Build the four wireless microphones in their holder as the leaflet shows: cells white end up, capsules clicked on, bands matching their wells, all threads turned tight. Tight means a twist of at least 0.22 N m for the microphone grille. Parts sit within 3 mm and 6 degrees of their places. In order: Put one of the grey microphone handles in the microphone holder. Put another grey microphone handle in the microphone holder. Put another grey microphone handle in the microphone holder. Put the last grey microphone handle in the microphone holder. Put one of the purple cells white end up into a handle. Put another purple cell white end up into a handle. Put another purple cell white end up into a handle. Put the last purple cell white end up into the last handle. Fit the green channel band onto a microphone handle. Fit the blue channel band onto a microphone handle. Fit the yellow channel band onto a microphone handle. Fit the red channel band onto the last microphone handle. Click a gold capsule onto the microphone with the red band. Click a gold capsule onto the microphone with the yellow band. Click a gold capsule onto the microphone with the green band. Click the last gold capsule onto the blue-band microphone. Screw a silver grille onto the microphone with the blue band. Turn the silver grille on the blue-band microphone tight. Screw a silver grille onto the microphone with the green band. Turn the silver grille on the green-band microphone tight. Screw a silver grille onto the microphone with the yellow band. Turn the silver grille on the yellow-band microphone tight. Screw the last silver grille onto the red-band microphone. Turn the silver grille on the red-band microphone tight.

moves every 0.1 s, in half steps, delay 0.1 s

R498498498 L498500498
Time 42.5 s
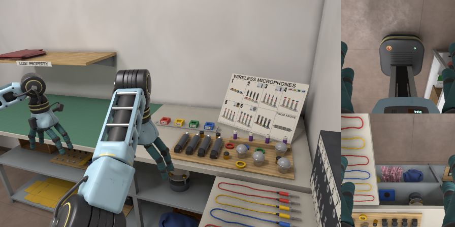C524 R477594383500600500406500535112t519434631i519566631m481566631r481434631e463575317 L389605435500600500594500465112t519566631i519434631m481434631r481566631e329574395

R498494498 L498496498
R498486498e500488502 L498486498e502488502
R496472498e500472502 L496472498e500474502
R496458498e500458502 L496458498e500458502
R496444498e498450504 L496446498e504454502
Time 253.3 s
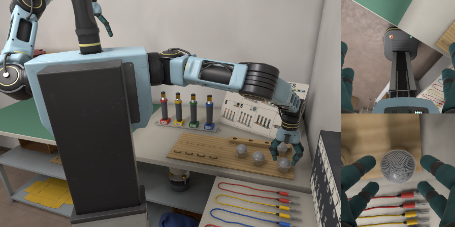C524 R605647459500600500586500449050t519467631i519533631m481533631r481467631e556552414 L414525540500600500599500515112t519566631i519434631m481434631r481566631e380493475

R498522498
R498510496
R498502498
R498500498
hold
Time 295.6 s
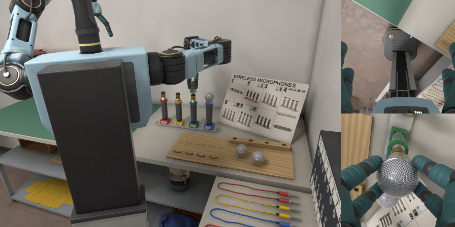C524 R523601572500600500513500599032t519475630i519524630m481524631r481476630e544544497 L414525540500600500599500515112t519566631i519434631m481434631r481566631e379493475

R500506496
R500508496
R498508496i501486496m501484495r501515495
R498508498
R498508498
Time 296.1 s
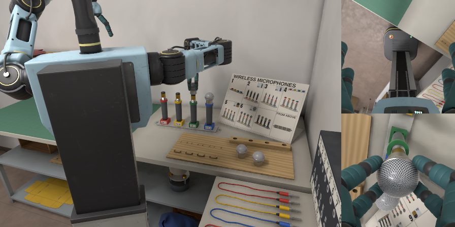C524 R523603571500600500512500599032t519475630i519524630m481524631r481476630e545545497 L414525540500600500599500515112t519566631i519434631m481434631r481566631e379493475

R498510498
R498510496
R499510494502500502500
R499508494
R499508494504500502500
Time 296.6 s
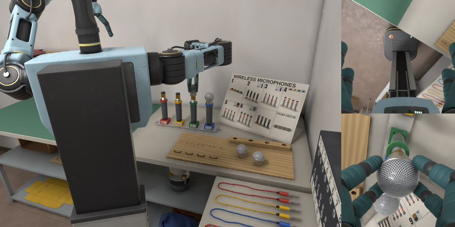C524 R523606571499600501512499599032t519475630i519524630m481524631r481476630e545546497 L414525540500600500599500515112t519566631i519434631m481434631r481566631e379493475

R499508494504500502500i501486496m501484495r501515495
R499508494504500502500i501486496m501484495r501515495
R499506494504500502500i501486496m501484495r501515495
R501508492504500502500i501486496m501484495r501515495
R501508492504500502500i501486496m501484495r501515495
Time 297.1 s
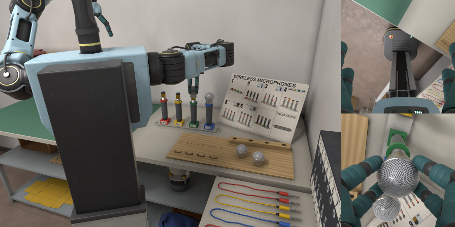C524 R523608571498600504512496599032t519475630i519524630m481524631r481476630e547547495 L414525540500600500599500515112t519566631i519434631m481434631r481566631e379493475

R501508492504500502500i501486496m501484495r501515495
R499508494i501486496m501484495r501515495
R497510494502500502500i501486496m501484495r501515495
R498510496i501486496m501484495r501515495
R500508496i501486496m501484495r501515495
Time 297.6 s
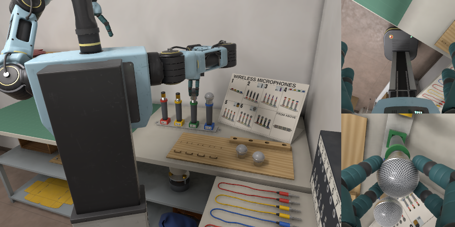C524 R524610570497600506512494599032t519475630i519524630m481524631r481476630e548548493 L414525540500600500599500515112t519566631i519434631m481434631r481566631e379493475

R500506498i502486496m501484495r501515495
R498504500498500498500i502486496m502484495r502515495
R494504503496500496500t499509498i502486496m502484495r502515495
R492506505494500497500i502486496m502484495r502515495
R494506505492500497500i502486496m502484495r502515495
